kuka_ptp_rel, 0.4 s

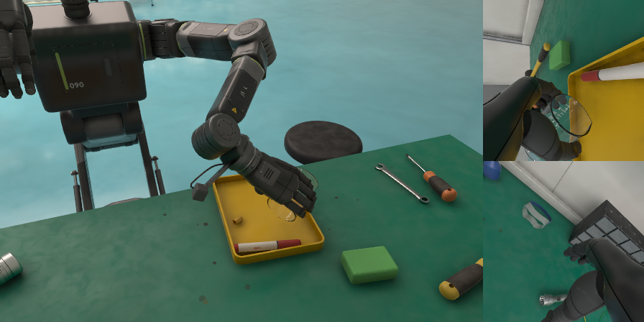R joints 133 23 -80 85 -94 98 -119, 524 -67 362, 0 0 -100, 100 0 0, 96, tips 15 -12 123, 21 106 124, 4 106 125, -13 107 122, -28 104 102. L joints 112 31 -117 73 59 -91 62, 628 352 61, -29 50 -81, -86 -51 0, 62, tips 15 -9 124, 21 -85 126, 4 -86 125, -13 -87 121, -28 -82 109. Torso joints 182. Camera 1157 54 588, -77 28 -57, 34 94 1

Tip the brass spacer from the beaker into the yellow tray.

R: PTP_REL {A1 -0.04, A2 0.03, A3 -0.01, A4 -0.03, A5 -0.01, A6 -0.03, A7 -0.05}
L: PTP_REL {A1 2.21, A2 10.58, A3 5.31, A4 8.59, A5 1.06, A6 6.35, A7 4.02}
L: GRIP(47.0)
L: SET_thumb({thumb_x -1.4, thumb_y 0.2, thumb_z -0.6})
